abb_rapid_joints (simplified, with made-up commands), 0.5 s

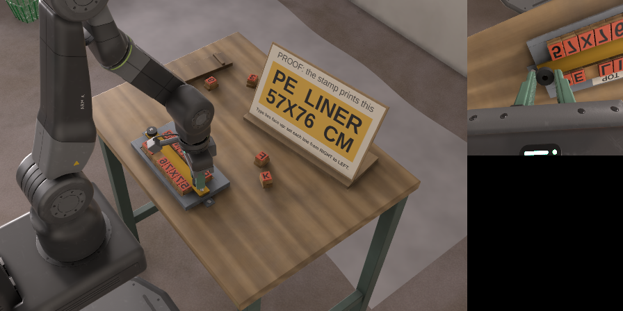R joints -1 24 122 0 33 -164, 355 -60 72, 1 0 -100, 25 97 0, 27. Torso joints 429. Base. Camera -72 -790 1114, 39 53 -75, 81 -59 0
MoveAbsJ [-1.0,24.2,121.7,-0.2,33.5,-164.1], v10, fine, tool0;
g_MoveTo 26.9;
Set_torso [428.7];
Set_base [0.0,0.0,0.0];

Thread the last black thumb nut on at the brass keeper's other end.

MoveAbsJ [-0.6,26.1,120.8,-0.1,32.5,-164.5], v30, fine, tool0;
g_MoveTo 19.0;
Set_base [0.0,0.1,0.0];
